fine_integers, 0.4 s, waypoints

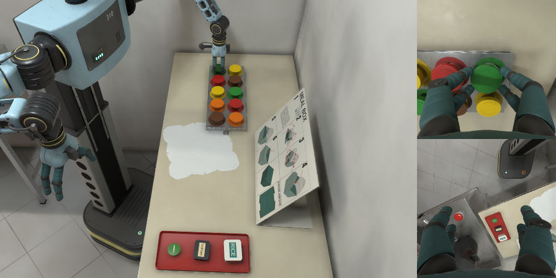R 269 -392 373, 0 0 -100, 0 100 0, 112, tips 19 -66 131, 19 66 131, -19 66 131, -19 -66 131. L 267 532 54, 0 0 -100, -40 92 0, 43, tips 19 29 131, 19 -30 131, -19 -30 131, -19 31 131. Base. Camera 814 -712 1134, -28 58 -76, 90 44 0
26880,-39233,37299,1,-31406,25,11170,1856,-6587,13115,1857,6570,13121,-1857,6570,13121,-1857,-6571,13121,26705,53231,5393,6464,-30740,65,4287,1909,2943,13106,1857,-2965,13095,-1857,-3036,13110,-1857,3060,13119,0,0,0

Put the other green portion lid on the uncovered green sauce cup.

26914,-39197,37299,2,-31409,26,11170,1856,-6583,13117,1857,6567,13123,-1857,6567,13123,-1857,-6567,13123,26347,54143,4587,6462,-30740,69,6765,1908,4186,13103,1857,-4144,13091,-1857,-4214,13106,-1857,4147,13116,-7,4,0
